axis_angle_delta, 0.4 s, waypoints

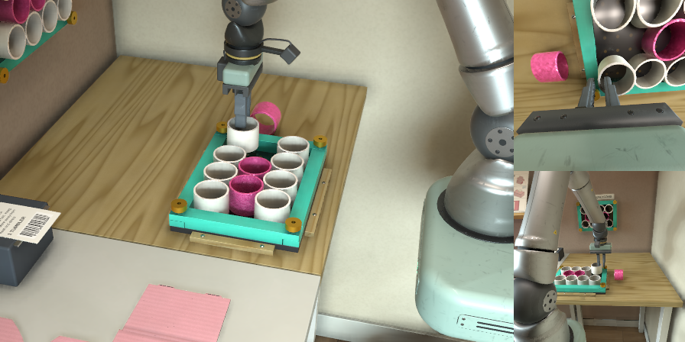R 488 -130 81, 0 0 -100, 0 100 0, 15. Camera 203 1015 747, 18 -81 -55, -97 -23 3

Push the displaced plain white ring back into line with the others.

position: -0.1 0.0 -1.4; rotation: 0.00 0.00 -1.00 11.8
